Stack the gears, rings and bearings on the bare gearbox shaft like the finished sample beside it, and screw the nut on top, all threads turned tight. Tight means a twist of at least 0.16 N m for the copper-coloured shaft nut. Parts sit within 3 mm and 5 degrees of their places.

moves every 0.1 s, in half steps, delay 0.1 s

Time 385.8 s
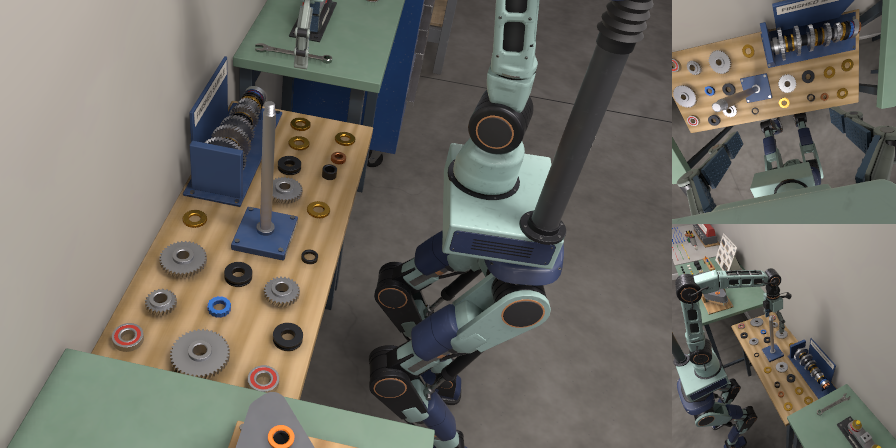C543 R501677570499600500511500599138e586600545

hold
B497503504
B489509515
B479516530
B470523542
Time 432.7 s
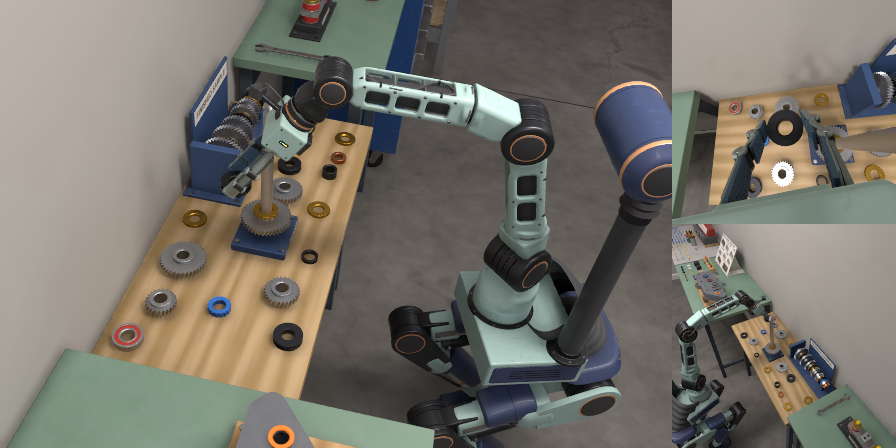C543 R473712514441581503505500600058e601675510

R503400521502508501500
R509402533501508503500
R515402543499506502500
R525420554500506500500
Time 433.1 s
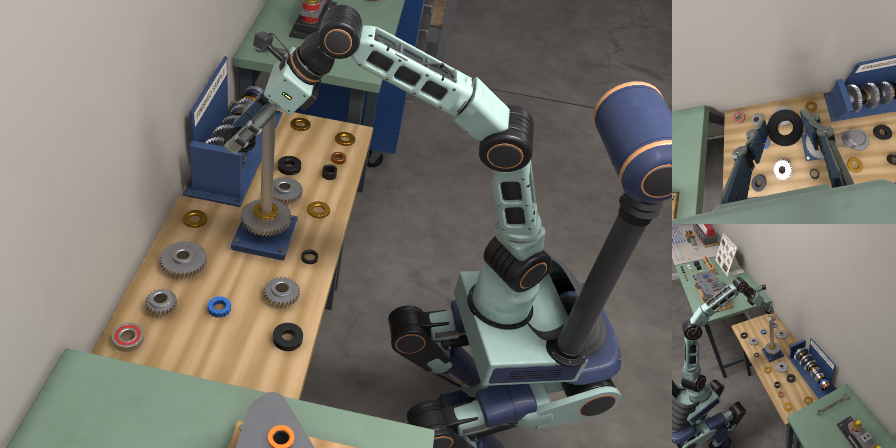C543 R475691520442581507511500599058e593678508

R535446566500506500500
R542466569
R540482564499502502500
R529496545
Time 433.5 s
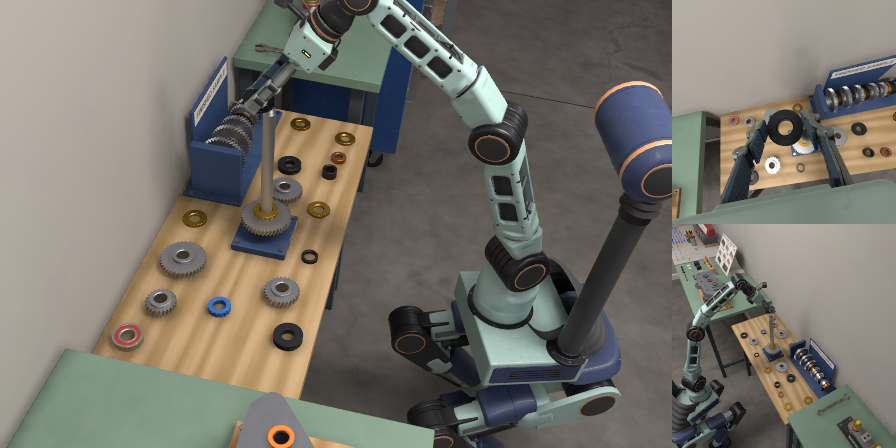C543 R482680534442581508514500599058e590678513

R518508531502502501500
R512510517
hold
hold
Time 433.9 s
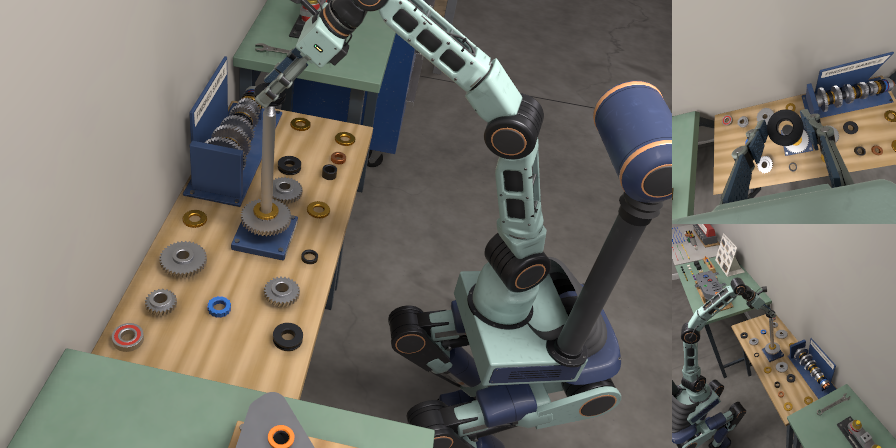C543 R486681540441580509515500599058e597676515

hold
R500510500
R500520500
R498524499
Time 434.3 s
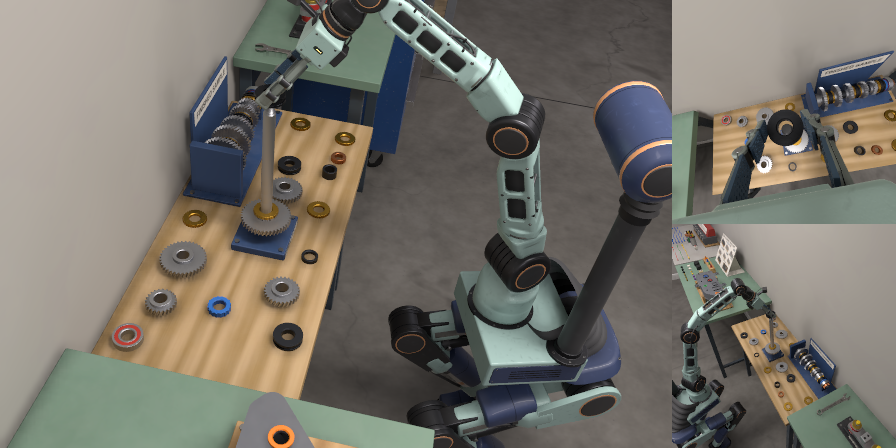C543 R486684540441581509515500599058e599675515

R500522500
R503522499
R503522499
R501522498
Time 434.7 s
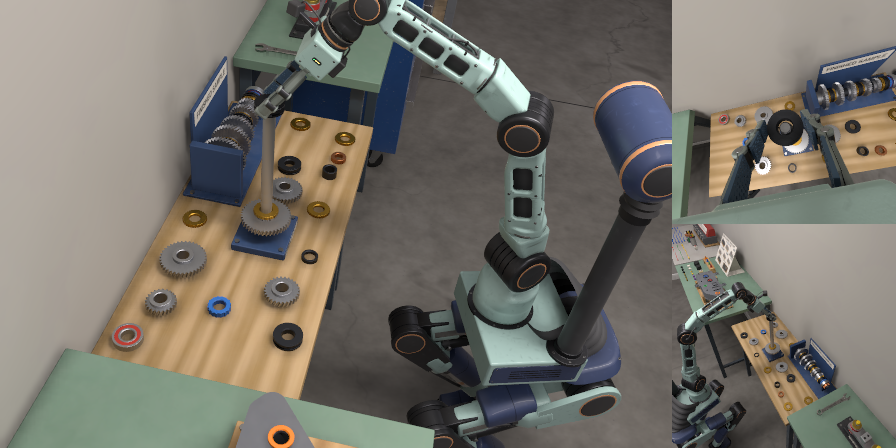C543 R486688540441580509515500599058e602675516

R500524500
R500530500
R500538500
R500554500
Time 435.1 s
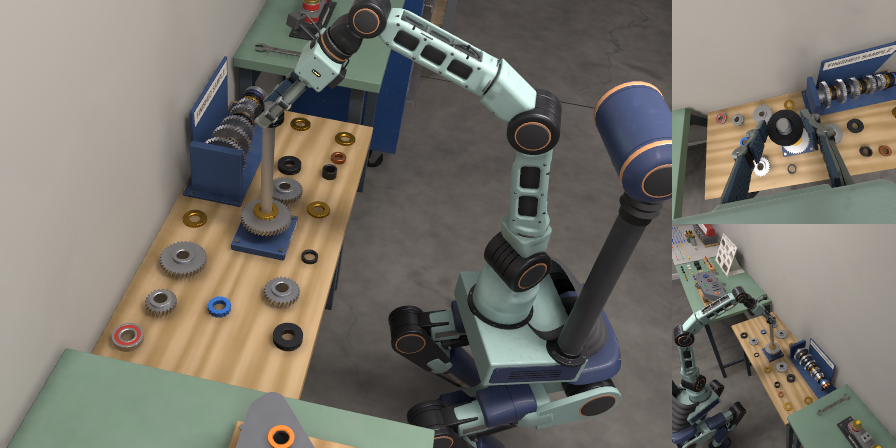C543 R486695540441580509515500599058e606674517

R500564500
R500578500
R502588501
R502592501
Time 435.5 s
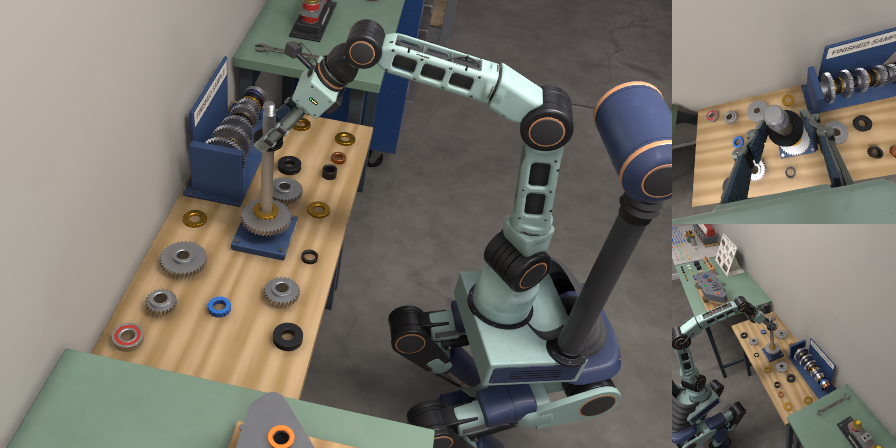C543 R486710540441580509515500599058e611673519

R503594499
R501596498499500497500
R502592501
R502586501
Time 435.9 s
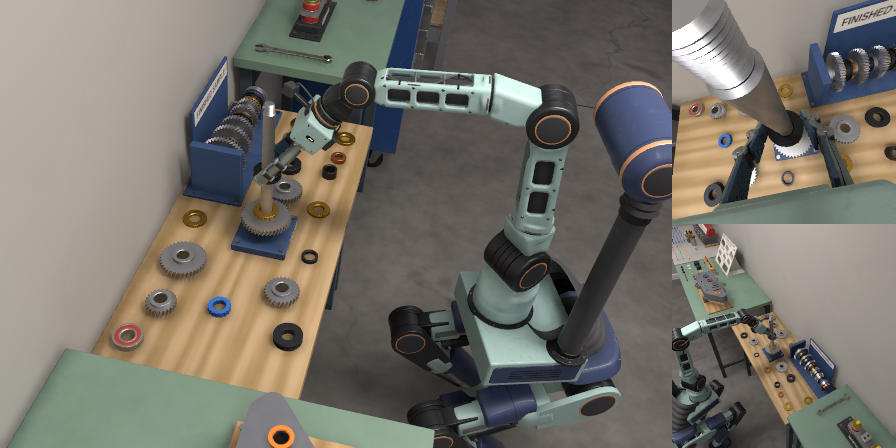C543 R486734540442581509515500599058e613673520

R502576501
R503564499
R502552501
R502538501
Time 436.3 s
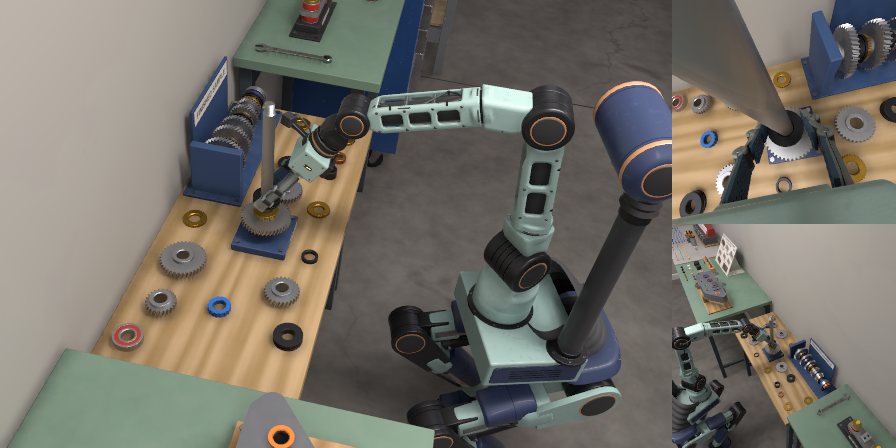C543 R486748540441581509515500599058e612673519

R501524498
R501512498
hold
hold
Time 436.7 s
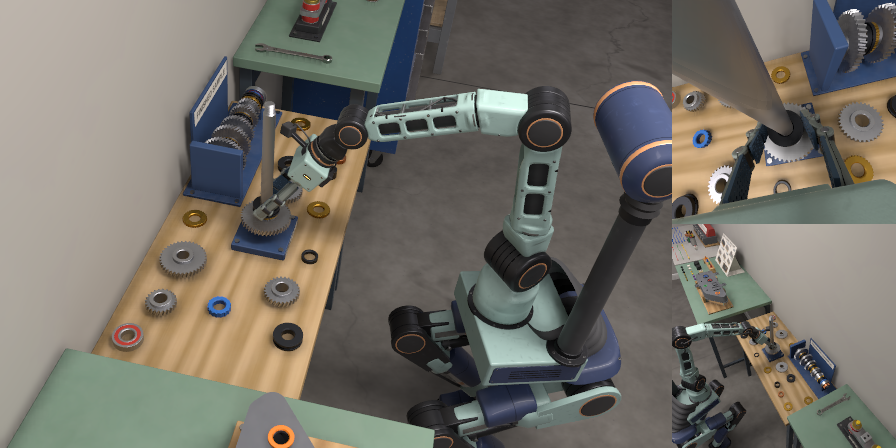C543 R486753540442581509515500599058e610673519

R502504501500500500515
hold
hold
hold
hold
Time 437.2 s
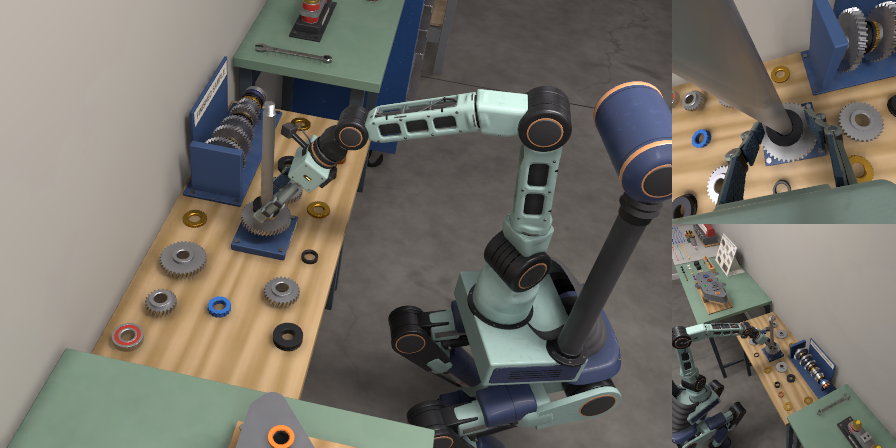C543 R486753540442581509515500599073e610673519

hold
R504494500
R514484502
R530474508
R546472515500502500500
